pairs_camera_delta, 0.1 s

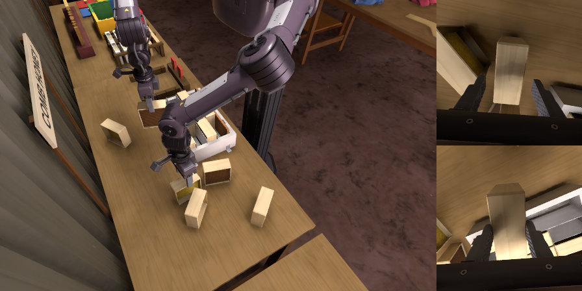R -258 -159 970, -1 63 78, -16 -77 62, 45. L -121 110 898, -1 63 78, -58 -64 51, 65. Base. Camera 908, 1 -62 -78

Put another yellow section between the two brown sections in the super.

R: position x=+3 y=-27 z=+18 rotation rx=+0.0 ry=+9.8 rz=+11.4 grip=-10 | L: position x=+0 y=+0 z=+1 | base forward=+0 left=+0 turn_left=+0.0
